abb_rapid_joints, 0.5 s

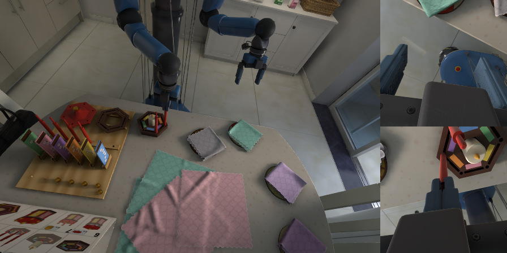R joints -25 7 91 0 -98 46, 442 -47 159, 0 0 -100, -35 -94 0, 5. L joints 29 -14 126 7 -99 -27, 365 340 243, 26 0 -97, 0 -100 0, 94. Torso joints 816. Base. Camera 965 -120 768, -55 22 -81, 16 98 15
T_ROB_R: MoveAbsJ [-25.0,6.8,91.2,0.0,-98.0,45.6], vmax, fine, tool0;
T_ROB_R: g_MoveTo 4.8;
T_ROB_L: MoveAbsJ [28.6,-13.5,126.4,7.2,-99.5,-26.8], vmax, fine, tool0;
T_ROB_L: g_MoveTo 94.0;
Set_torso [816.4];
Set_base [0.0,0.0,0.0];

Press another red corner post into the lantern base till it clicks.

T_ROB_R: MoveAbsJ [-24.7,7.3,87.7,0.0,-95.2,45.4], vmax, fine, tool0;
T_ROB_R: g_MoveTo 0.0;
T_ROB_L: MoveAbsJ [28.3,-13.1,125.9,7.0,-99.6,-26.6], vmax, fine, tool0;
Set_base [0.1,0.0,0.0];
